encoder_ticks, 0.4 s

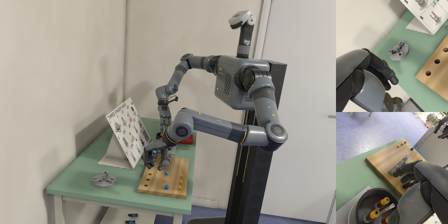R joints 49 82 -77 131 96 -37 -40, 386 -148 134, -5 0 -100, 4 100 0, 96, tips 17 -22 117, 30 115 118, 6 116 119, -19 116 116. L joints 1 53 0 108 69 -67 -23, 528 376 172, 0 0 -100, -81 59 0, 23, tips 16 -27 124, 25 -67 125, 6 -66 125, -13 -40 67. Torso joints 760. Base. Camera 692 1313 679, -20 -94 -29, -98 18 8
2609,2983,1169,3541,3141,1633,1589,96,17,-22,117,30,115,118,6,116,119,-19,116,116,2056,2656,2051,3274,2833,1285,1783,23,16,-27,124,25,-67,125,6,-66,125,-13,-40,67,760,0,0,2048

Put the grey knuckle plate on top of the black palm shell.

2617,3044,1212,3546,3249,1598,1512,96,17,-22,116,30,115,118,6,117,119,-19,116,116,2138,2622,1969,3222,2783,1301,1811,27,16,-25,124,25,-69,125,6,-68,125,-13,-40,66,760,0,0,2048
